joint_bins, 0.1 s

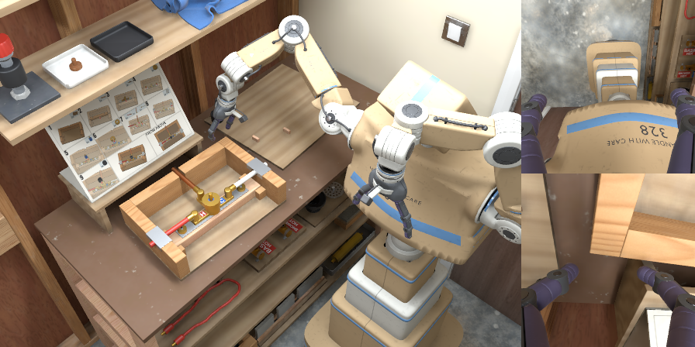R joints 35 128 -52 109 -62 13 83, 163 -675 137, 9 -22 -97, 99 11 7, 61, tips 0 -39 146, 0 39 147. L joints 170 -11 -124 76 -67 86 -100, 279 44 396, 0 0 -100, 0 -100 0, 126, tips 0 75 146, 0 -74 147. Torso joints 488. Base. Camera 1032 440 1446, -46 -49 -74, -70 72 -4

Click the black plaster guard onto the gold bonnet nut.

129 129 116 113 134 133 107 125 128 128 128 128 128 128 128 128 128 128 128 128 128 255 128 128 128 128 128 128 128 128 128 128
